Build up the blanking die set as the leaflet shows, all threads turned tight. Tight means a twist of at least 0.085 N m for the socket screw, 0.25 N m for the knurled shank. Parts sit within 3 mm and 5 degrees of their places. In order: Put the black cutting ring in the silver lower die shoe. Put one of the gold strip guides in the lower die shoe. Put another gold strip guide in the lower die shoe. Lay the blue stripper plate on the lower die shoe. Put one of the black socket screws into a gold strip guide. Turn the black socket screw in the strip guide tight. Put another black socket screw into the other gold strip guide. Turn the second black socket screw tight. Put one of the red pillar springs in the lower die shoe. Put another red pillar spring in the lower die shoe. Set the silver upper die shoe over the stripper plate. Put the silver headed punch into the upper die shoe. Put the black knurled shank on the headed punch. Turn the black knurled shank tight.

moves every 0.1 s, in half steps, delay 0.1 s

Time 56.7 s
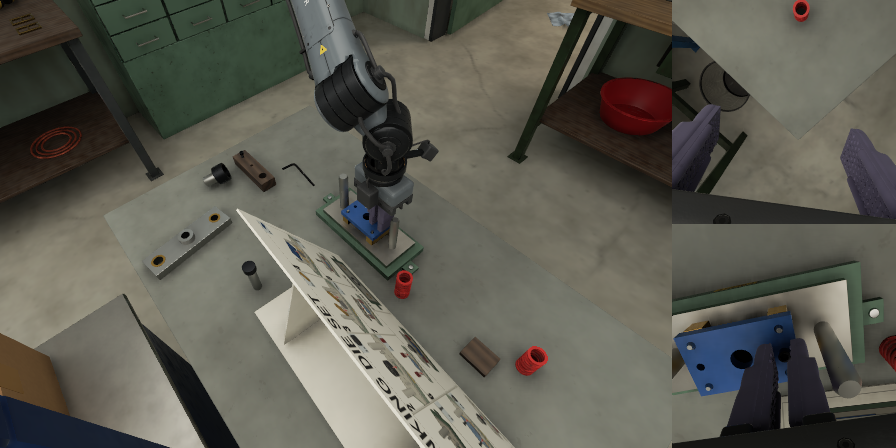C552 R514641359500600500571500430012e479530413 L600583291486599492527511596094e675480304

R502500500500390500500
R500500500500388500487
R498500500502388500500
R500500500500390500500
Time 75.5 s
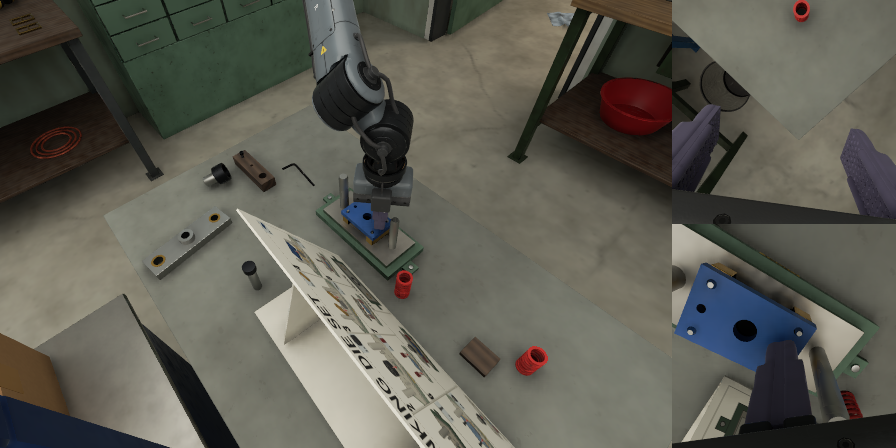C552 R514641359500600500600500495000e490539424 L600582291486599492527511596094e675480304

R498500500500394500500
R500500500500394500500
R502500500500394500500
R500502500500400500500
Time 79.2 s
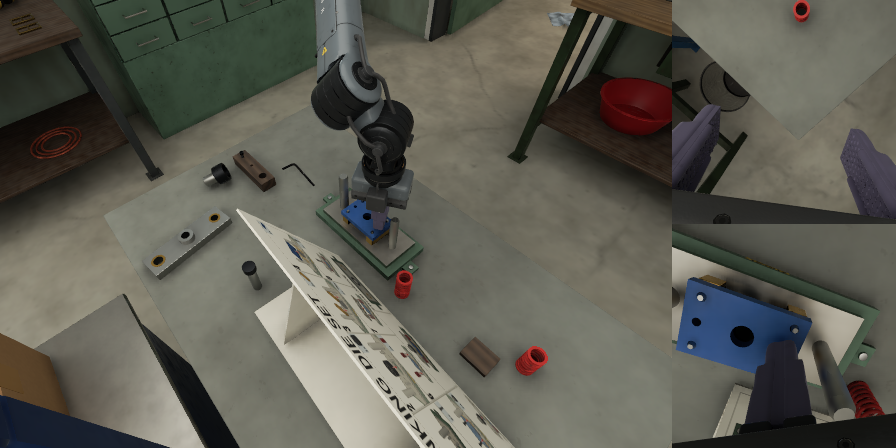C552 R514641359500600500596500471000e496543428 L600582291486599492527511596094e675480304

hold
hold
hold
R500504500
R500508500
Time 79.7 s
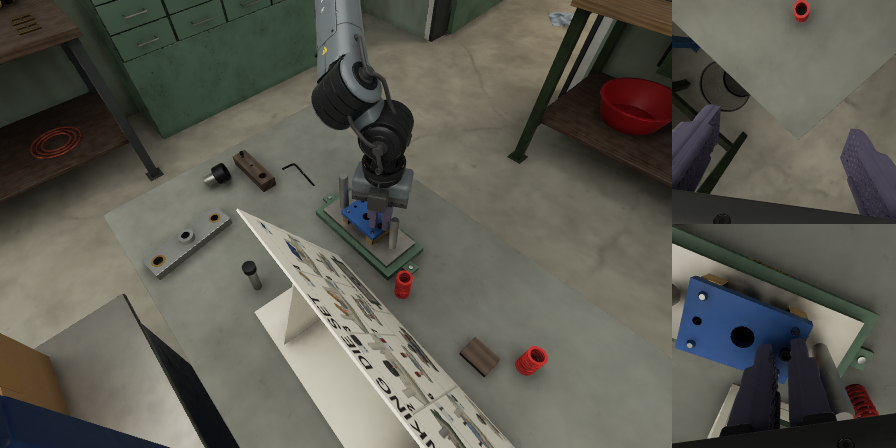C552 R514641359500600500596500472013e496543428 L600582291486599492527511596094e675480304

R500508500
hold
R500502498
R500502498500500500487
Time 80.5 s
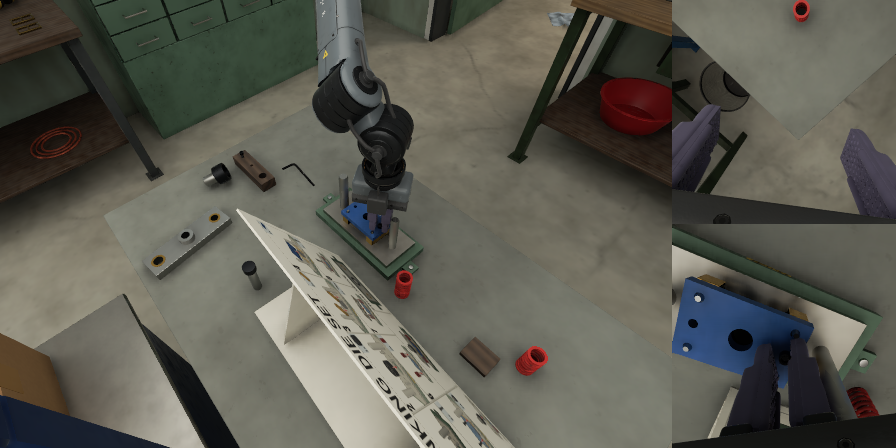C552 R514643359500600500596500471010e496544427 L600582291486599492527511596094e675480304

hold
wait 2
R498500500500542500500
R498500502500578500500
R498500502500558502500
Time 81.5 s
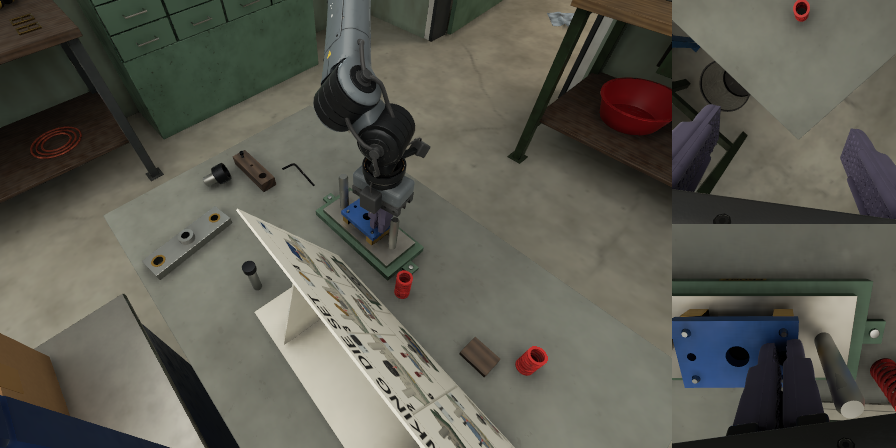C552 R514643359501600500578499437008e503547431 L600582291486599492527511596094e675480304

R498500500502576500500
R498500502500558502500
R498500502500522502500
hold
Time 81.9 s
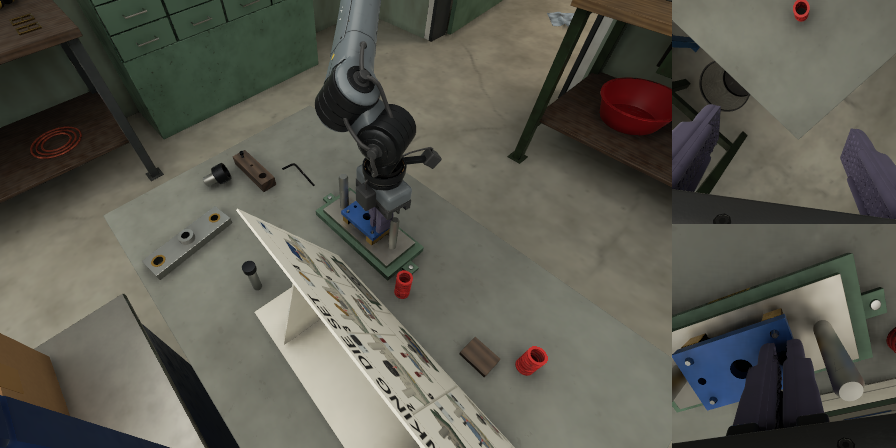C552 R514643359500600500551500414008e511551433 L600582291486599492527511596094e675480304

hold
R498500502500542500500e528512505
R498500502500578500500
R498500502500560500500
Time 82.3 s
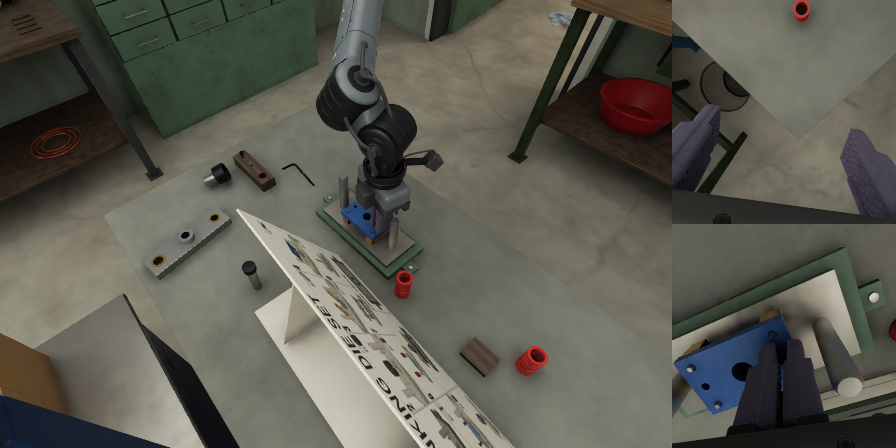C552 R514643359500600500538500408008e514552433 L600582291486599492527511596094e675480304

hold
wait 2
R498502502500500500510
R498502502500500500504
hold
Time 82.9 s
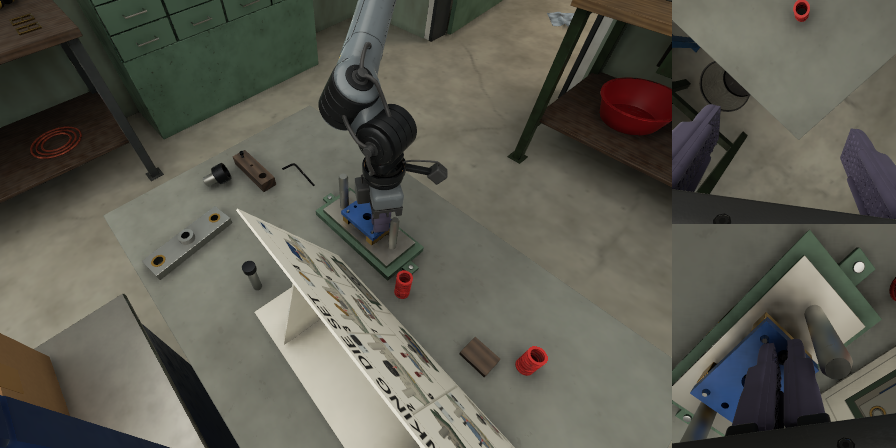C552 R514643359500600500512500401008e520555434 L600582291486599492527511596094e675480304

hold
hold
hold
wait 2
R498478502
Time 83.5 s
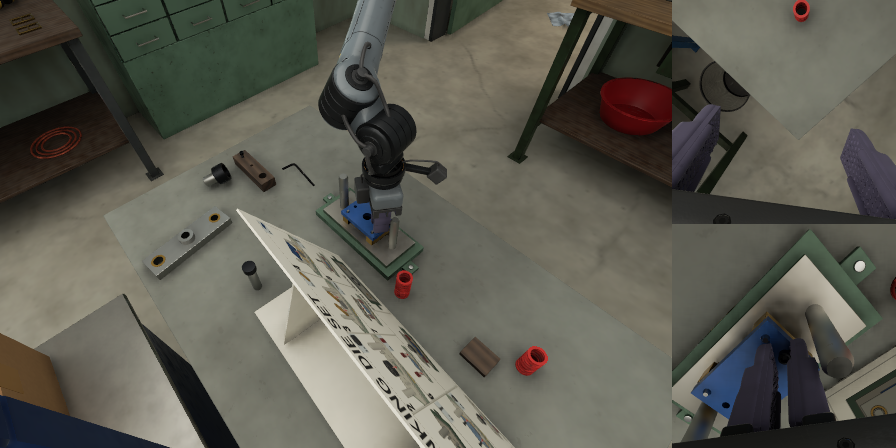C552 R514643359500600500512500401012e520555434 L600583291486599492527511596094e675480304

R493456505500494500512
R482438513500476500500e463482504
R465432526500456500500e405446510
R442440541502442500500e374410523
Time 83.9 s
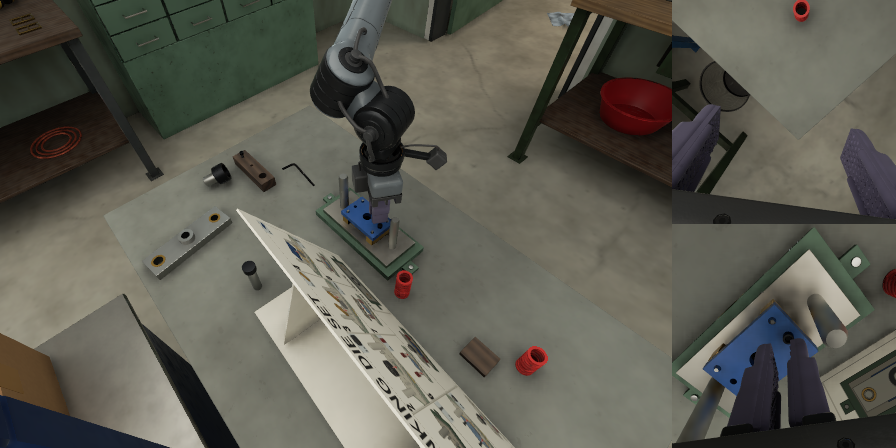C552 R512634360500600499520499402012e517553435 L600583291486599492527511596094e675480304

R434456552502432500500e378386528
R431470557500426498500e413390534
R427480558500426498500
R425490558500426500500
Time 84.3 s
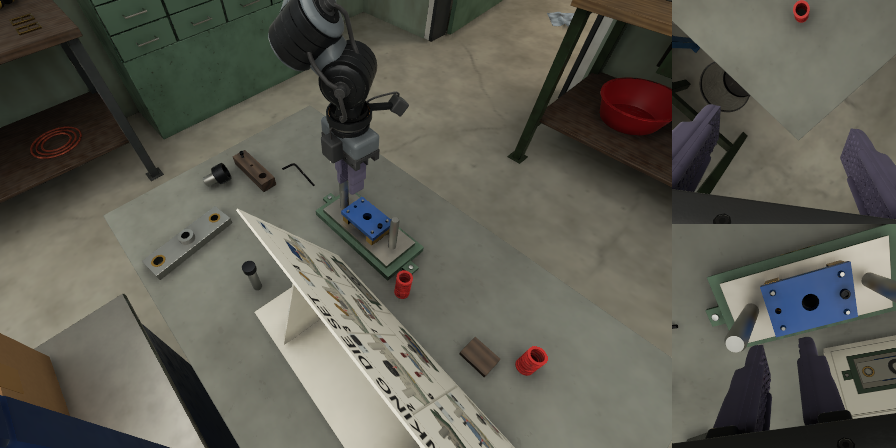C552 R498624371500600500564500423024e494532441 L600582291486599492527511596094e675480304

R423496558500426500500e507462542
R421500557500428500500e533494542
R423506560500428500500e540508537
R422508562500426502500e536512528
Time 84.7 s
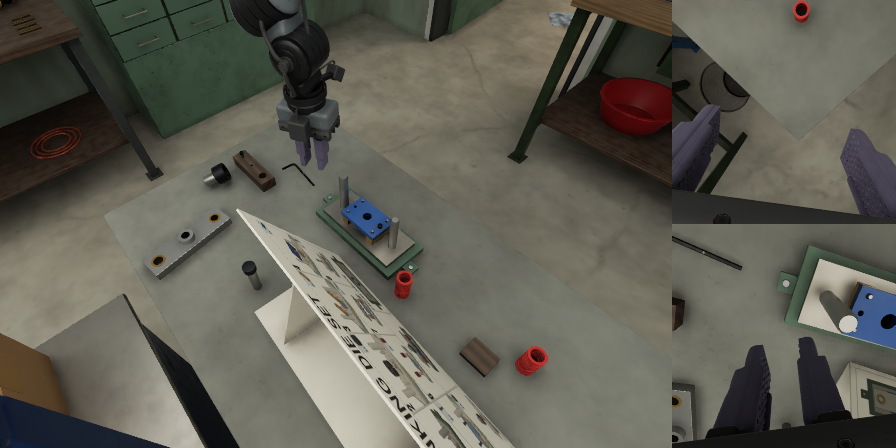C552 R482622384501600500595500468024e494523450 L600582291486599492527511596094e675480304

R422508562500426502500e529514519
R425508560500426500500e515506509
R423508558500426500500e506504501
R421508559502424502500e502504498
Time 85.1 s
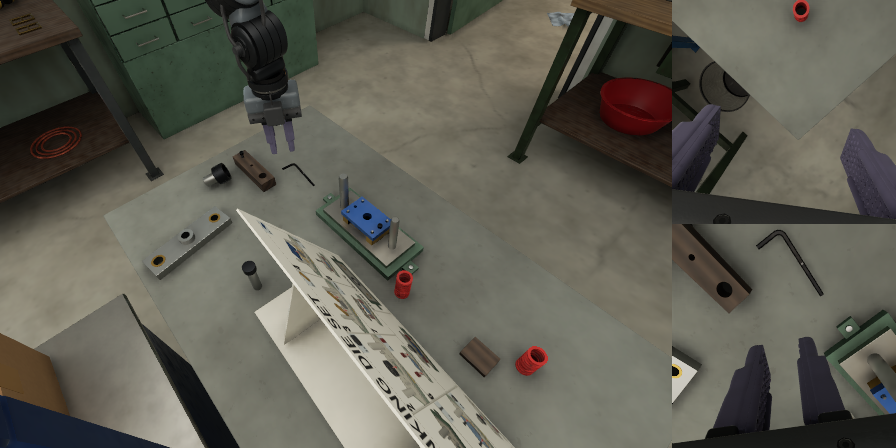C552 R465624397501600500597499523024e500525454 L600582291486599492527511596094e675480304

R423508560502424502500e495502493
R423510558500426502500e484496489
R423512558500428500500e479496482
R434520554500434500500e472494477
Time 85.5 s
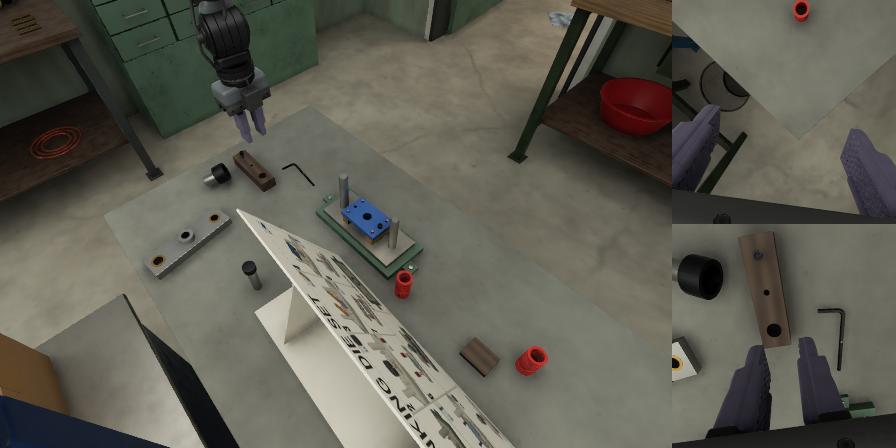C552 R448626410500600500570500571024e498525453 L600583291486599492527511596094e675480304

R447528539500444502500
R467532525502464502500
R486530510502482502500
R498520502
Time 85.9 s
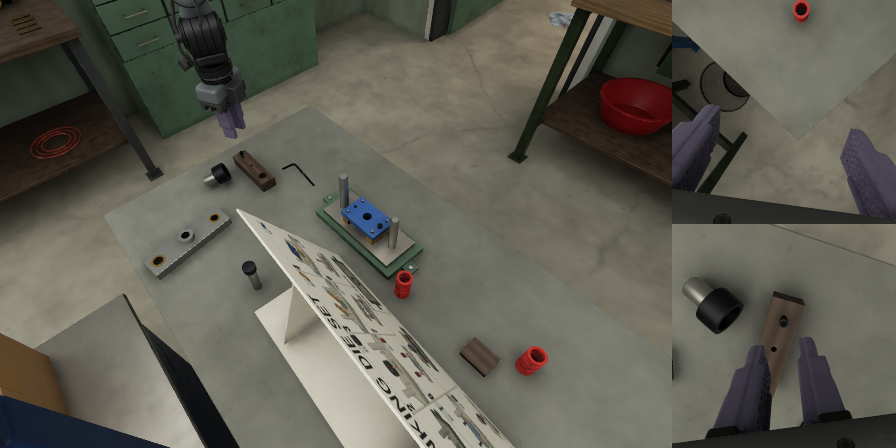C552 R436632420500600500536500593024e492523447 L600583291486599492527511596094e675480304

hold
R500500500500500500500
hold
R500504500
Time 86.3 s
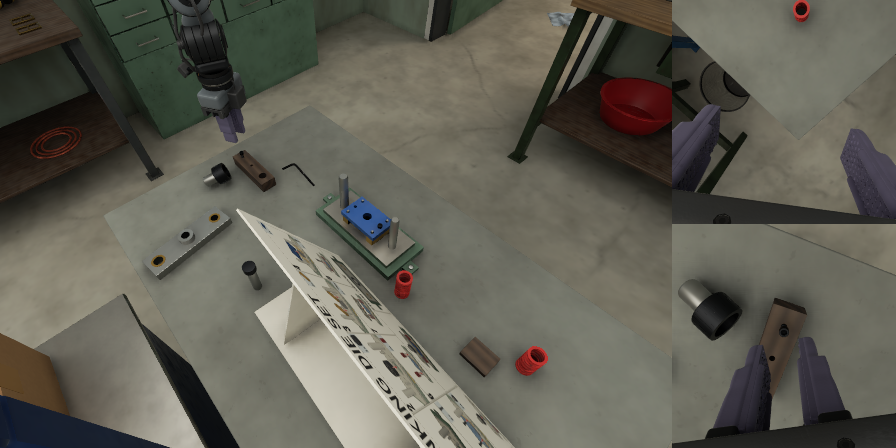C552 R436634420500600500534500594024e492524446 L600582291486599492527511596094e675480304

R500518500
R500534500
R502544500
R500548498
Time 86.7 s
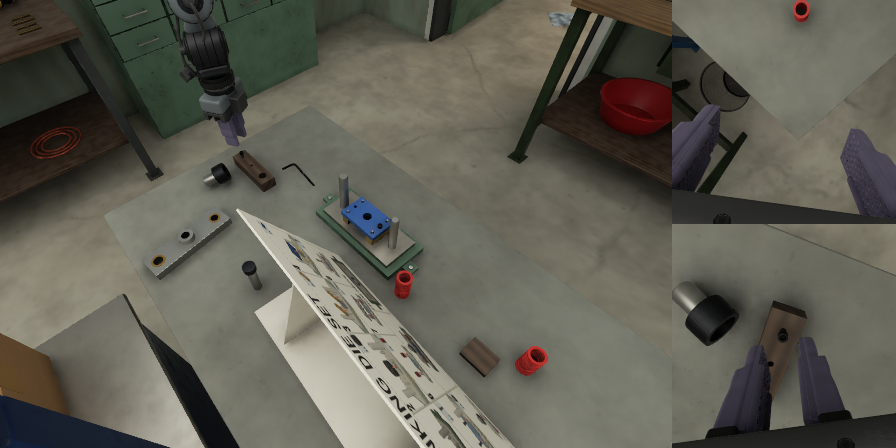C552 R436638420500600500534500594024e491526444 L600583291486599492527511596094e675480304

R500538500
R500524500
R500512502
hold
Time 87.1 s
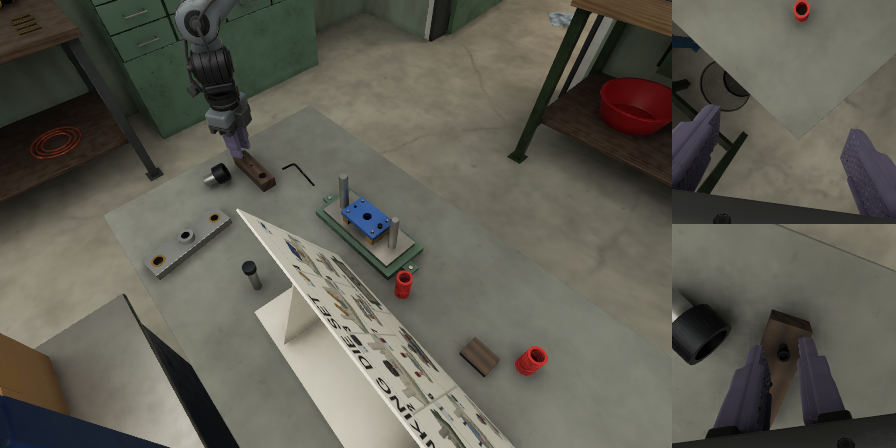C552 R436646420500600500534500594024e491531438 L600582291486599492527511596094e675480304

hold
R500500500500500500476
hold
hold
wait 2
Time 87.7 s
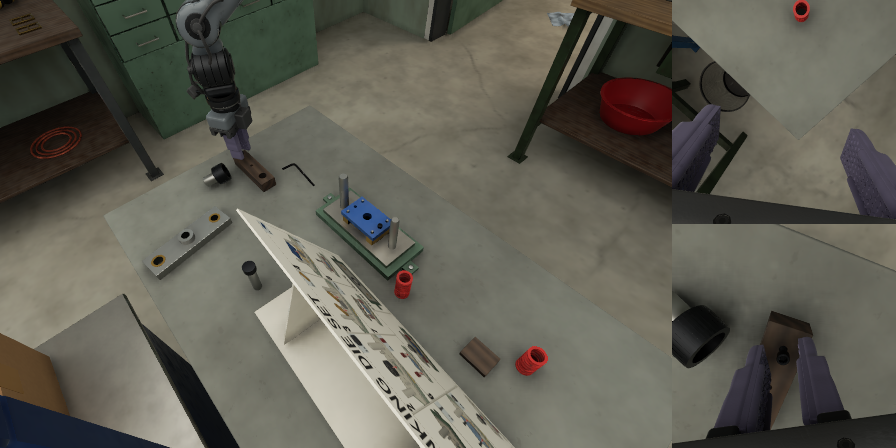C552 R436647420500600500534500594016e491531438 L600583291486599492527511596094e675480304

hold
hold
hold
R500484500
R500466500
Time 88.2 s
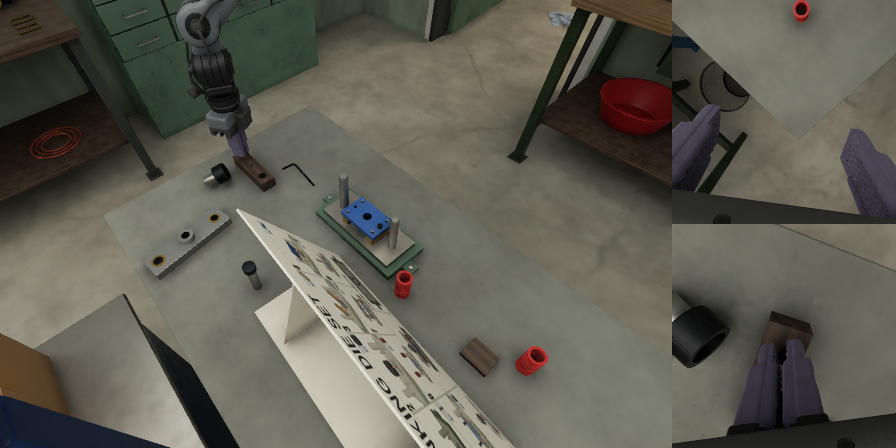C552 R436647420500600500534500594007e491531438 L600583291486599492527511596094e675480304

R500458500500498500500
R505458497500492500500
R521456485500476498500e510472534
R542454471498456498500e515472541
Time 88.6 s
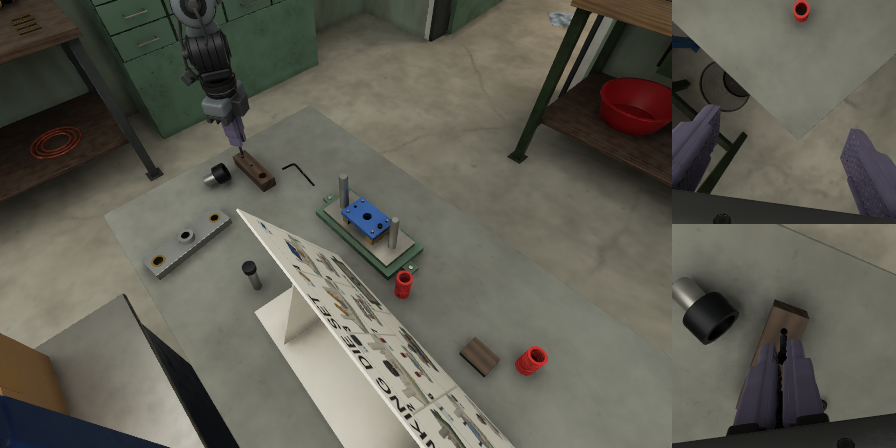C552 R437637419500600500529500596007e491526444 L600583291486599492527511596094e675480304

R562458458498438498500e529490542
R576466450500428500500e547518534
R581470443500424500500e544520526
R581472441500422500500e534518516
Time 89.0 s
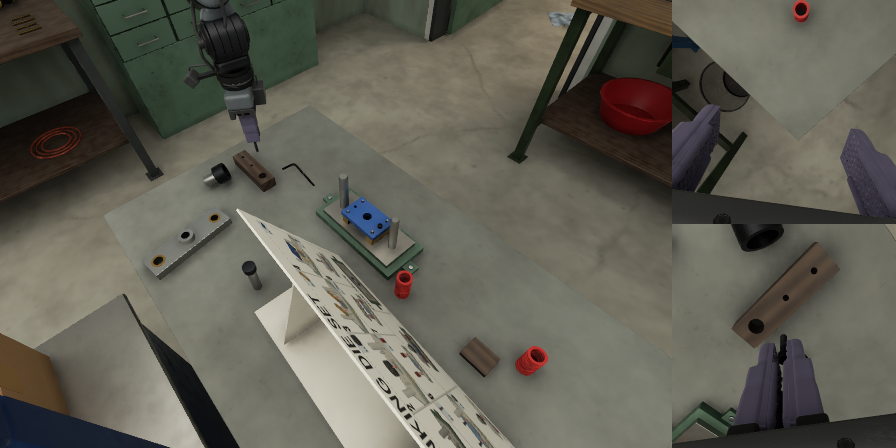C552 R451629410500600500481500598007e498524453 L600582291486599492527511596094e675480304

R577472442500422500500e518504513
R579472445498424498500e503492509
R581470445500424498500
R581472443500424500500
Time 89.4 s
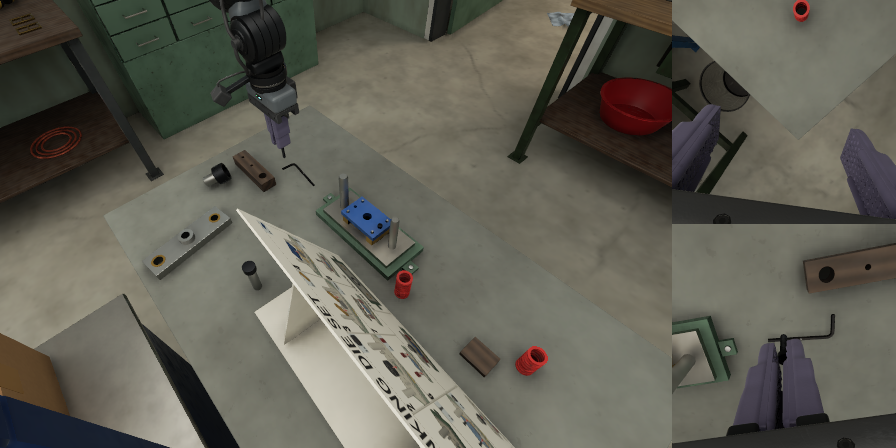C552 R468622397500600500429500571007e502525456 L600583291486599492527511596094e675480304

R581472443500424500500
R581472445500426498500
R579474445500424498500e465494470
R579478443500424498500e462502459
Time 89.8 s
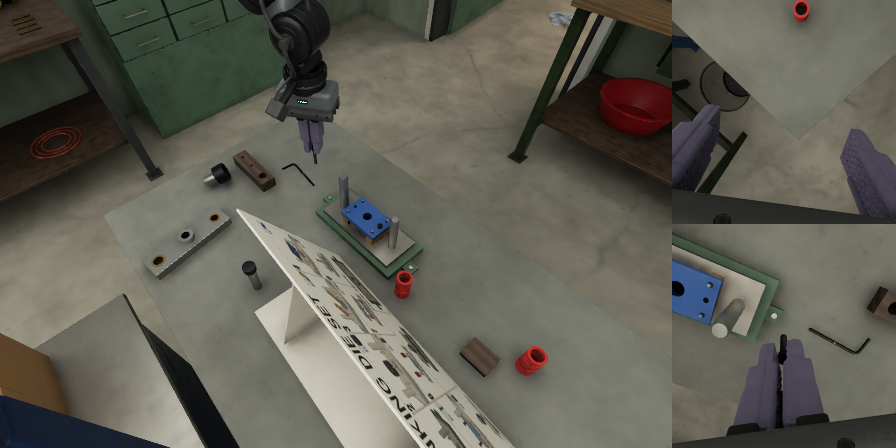C552 R486616384500600500402499520007e496521454 L600583291486599492527511596094e675480304

R579494445500428498500
R572516449500434500500
R546544469498458500500
R518564487498482498500
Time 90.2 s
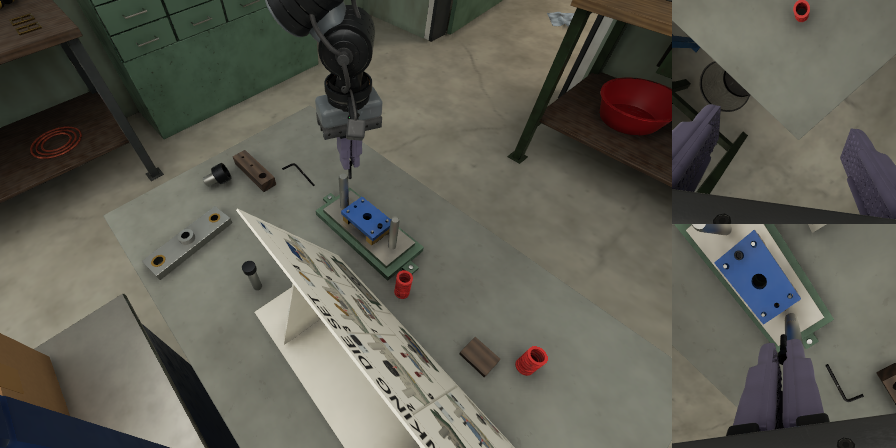C552 R502617373499600500405499468007e488523443 L600582291486599492527511596094e675480304

R502562498
R500544500
R500522502
hold
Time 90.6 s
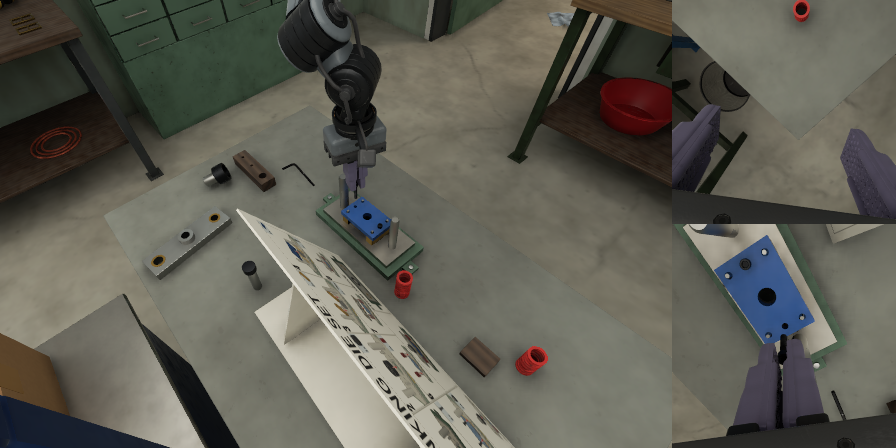C552 R503628372501600500406500465007e491528441 L600582291486599492527511596094e675480304

hold
R500500500
R500504500
R498516498500500502500
R498528498e513518498
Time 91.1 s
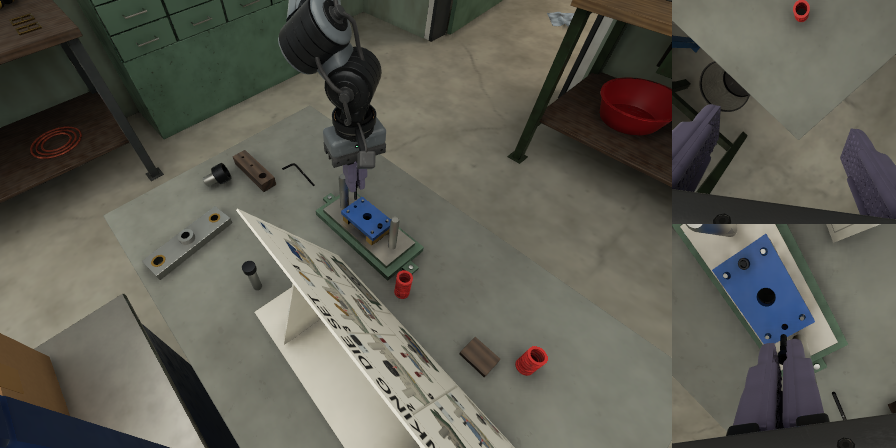C552 R503629372500600500406500465007e491529441 L600583291486599492527511596094e675480304

R500528498500500502500
R502520500
R498510500
hold
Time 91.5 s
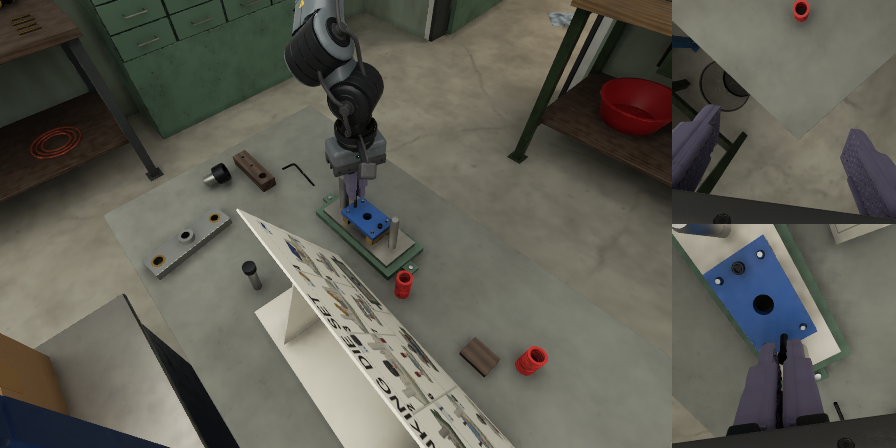C552 R503634372499600500406499465007e493532440 L600583291486599492527511596094e675480304

hold
hold
R500518500
R500534500
R502534500
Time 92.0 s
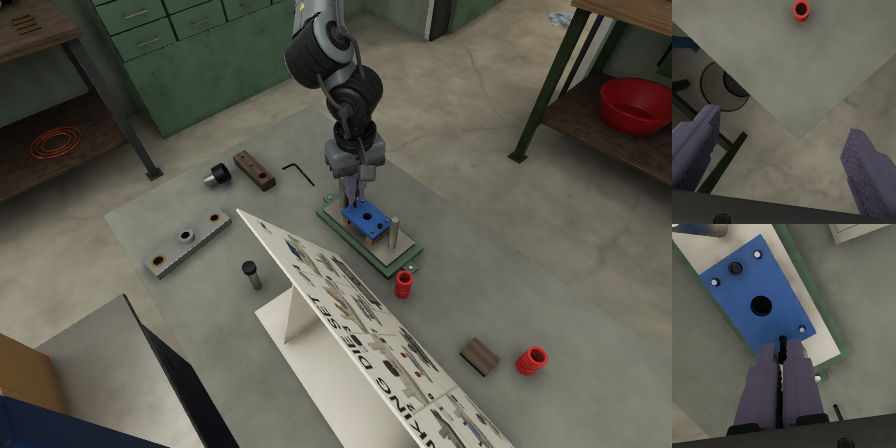C552 R502636372499600500406499465007e493533440 L600583291486599492527511596094e675480304

R501544504
R501546504
R506502499500500500500
hold
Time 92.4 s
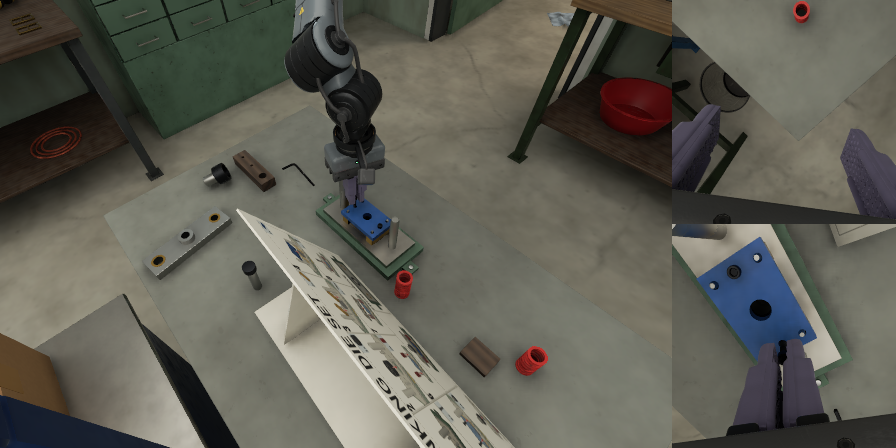C552 R502636371499600499407499464008e493533439 L599583291486599492527511596094e675480304

hold
hold
hold
R500496502
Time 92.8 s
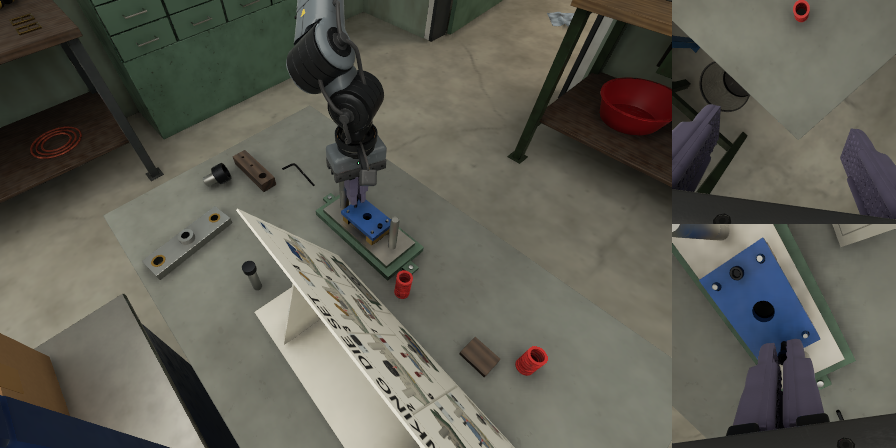C552 R503637371499600500407499465008e493533439 L600582291486599492527511596094e675480304

R497494504500498498500
R497494504
hold
hold
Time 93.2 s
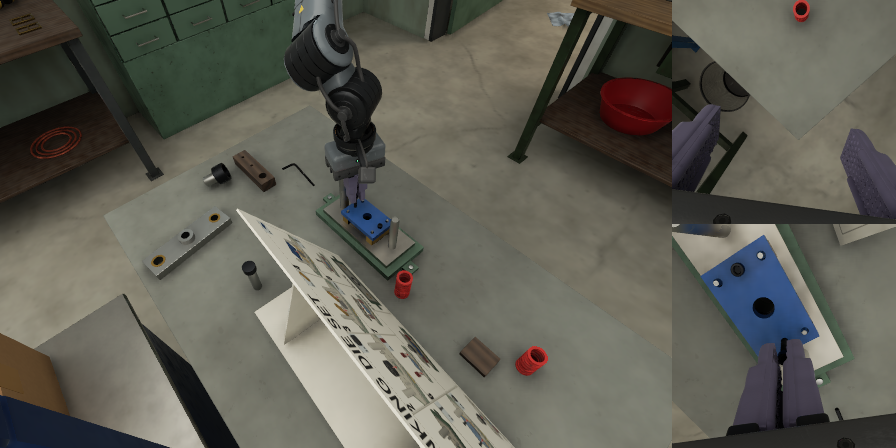C552 R503636372500600500407500464008e493532439 L600582291486599492527511596094e675480304

hold
R500506500500490500500
R500510502502478502500
R498510502502472502500
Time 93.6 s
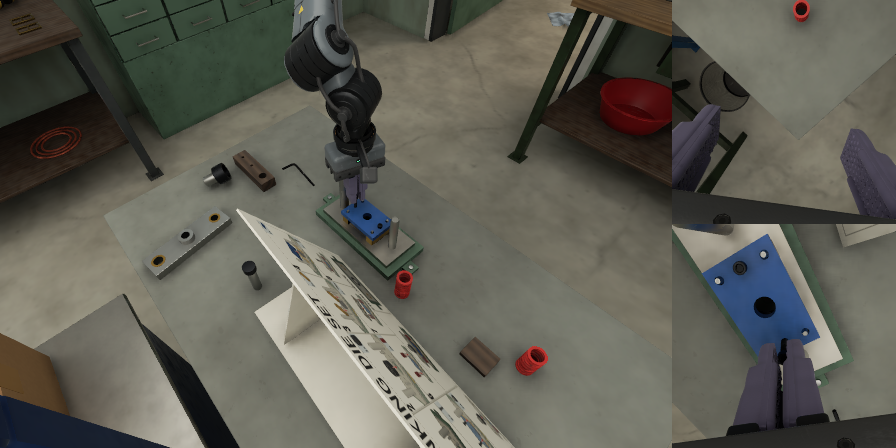C552 R503636372500600500409500459008e492532439 L600582291486599492527511596094e675480304

R498512502500474500500
R498514502500484500500e500502498
hold
hold
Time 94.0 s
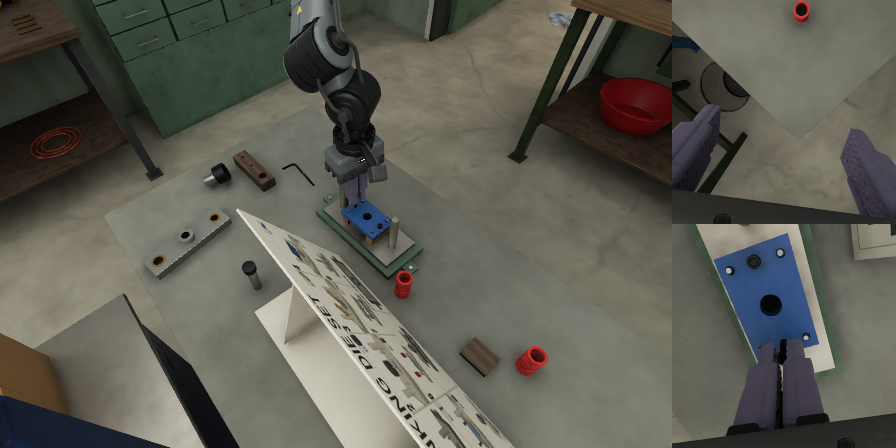C552 R503636372501600500416501445008e490530437 L600582291486599492527511596094e675480304

hold
R499506504
R497500504
R497498504
R497500504
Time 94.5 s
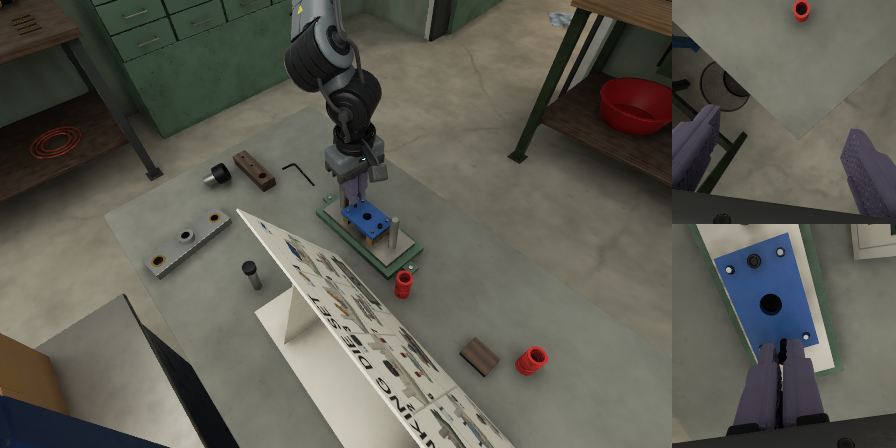C552 R503636372500600500416500445008e490530438 L600583291486599492527511596094e675480304

R498504502
R500508502
hold
R500508502
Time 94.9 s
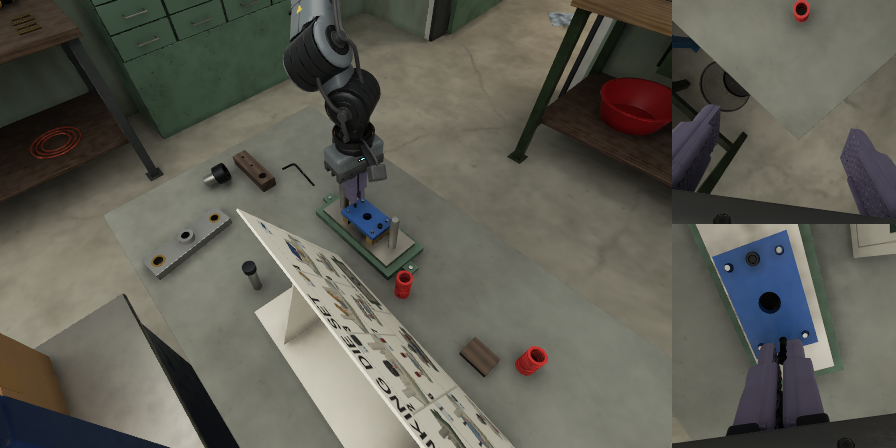C552 R502636372500600500416500445008e490530438 L600582291486599492527511596094e675480304

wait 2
R498508502
R498506502
R498506500
R498506498
R501506496
hold
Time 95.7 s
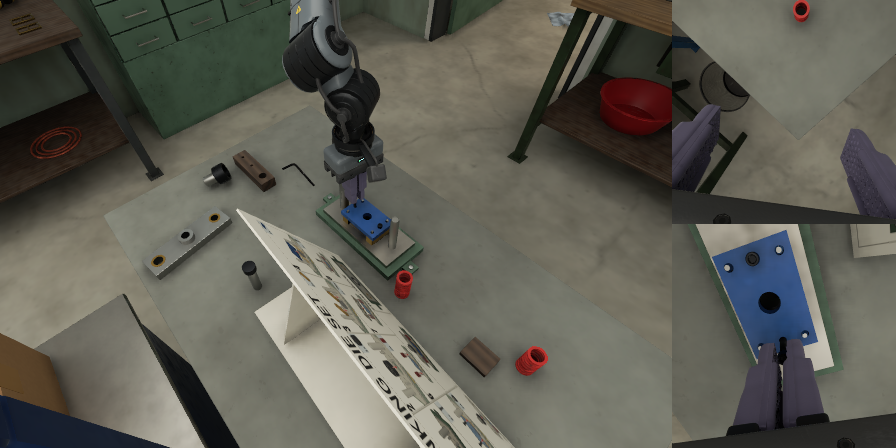C552 R502636372501600500416501445008e489530437 L600583291486599492527511596094e675480304

R505506497
hold
R506506499
R506506503
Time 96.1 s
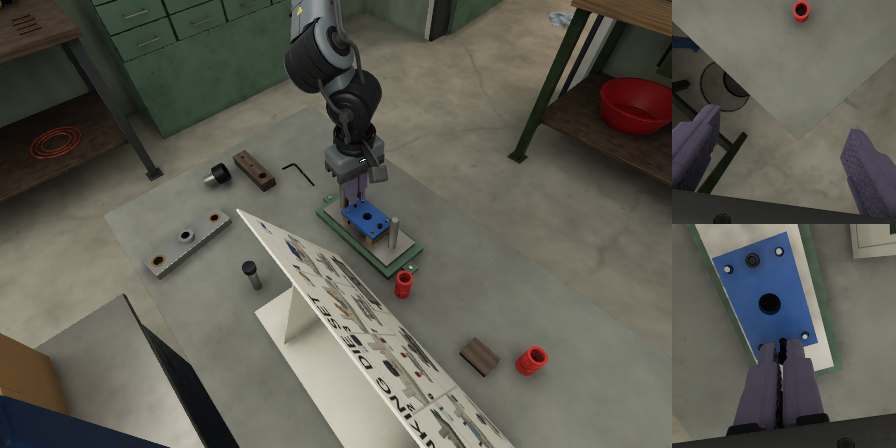C552 R503636372500600501416500445008e490530437 L600583291486599492527511596094e675480304

R505506505
R503506507
R501506506
R499506506
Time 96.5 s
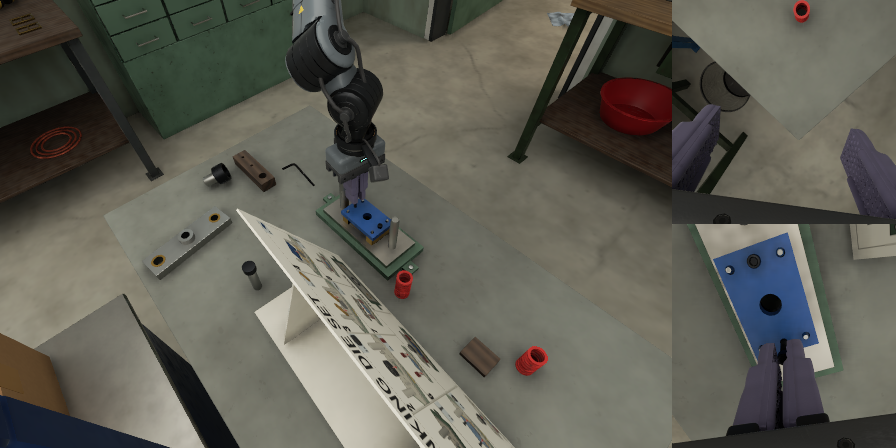C552 R503636372499600500416499445008e490530438 L600582291486599492527511596094e675480304

R497506506
R497506504
R498508502
R500508500
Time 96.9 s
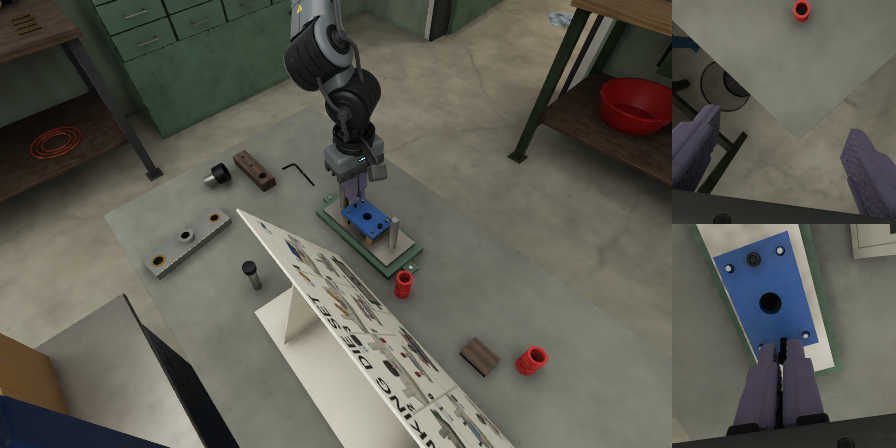C552 R503636372500600500416500445008e489529438 L600582291486599492527511596094e675480304

R502510500
hold
hold
R500504502
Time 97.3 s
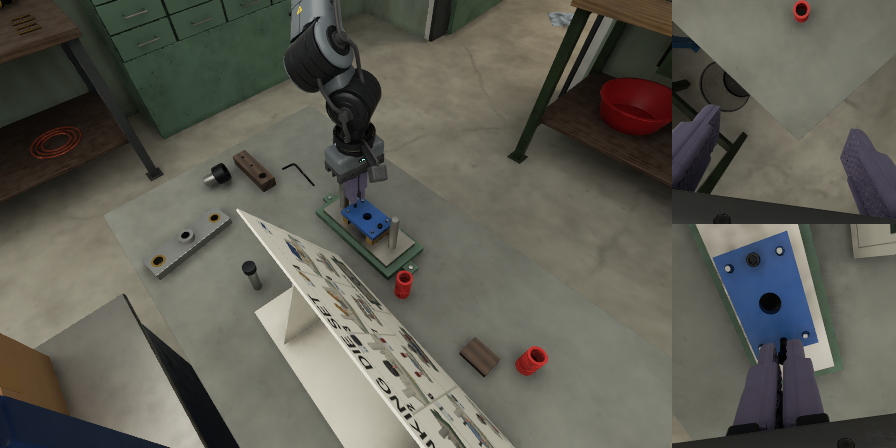C552 R503636372500600500416500445008e489530437 L600583291486599492527511596094e675480304

R497498504
R495498503
hold
R496504501
